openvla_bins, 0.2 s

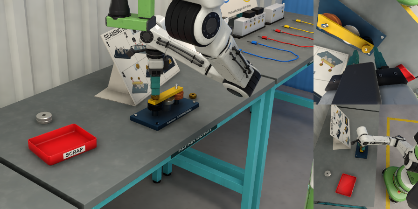R -6 -57 1685, -2 90 43, 7 43 -90, 46. Base. Camera 797, 1 -90 -43

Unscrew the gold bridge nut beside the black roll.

129 135 131 128 128 128 125 128 128 128
